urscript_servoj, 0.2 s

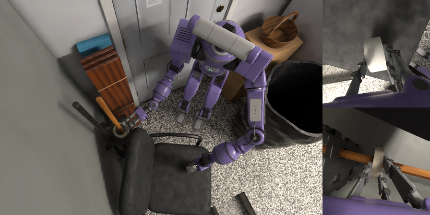R joints 5 7 11 89 74 21 29, 504 -426 754, 87 -48 -12, 10 -5 99, 24. L joints 70 42 -88 68 -109 42 5, 567 151 619, 11 -10 -99, -70 -71 0, 49. Torso joints 479. Camera 795 -34 2164, -34 -14 -93, -38 93 0
servoj([0.0856, 0.1144, 0.1967, 1.5497, 1.2944, 0.3635, 0.4974]) # right
rq_move(207) # right
servoj([1.2260, 0.7376, -1.5332, 1.1812, -1.9057, 0.7368, 0.0840]) # left
rq_move(157) # left
set_torso([0.479])

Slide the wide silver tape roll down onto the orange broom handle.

servoj([0.1111, 0.2199, 0.0869, 1.3804, 1.2107, 0.4543, 0.7121]) # right
rq_move(255) # right
rq_move(176) # left
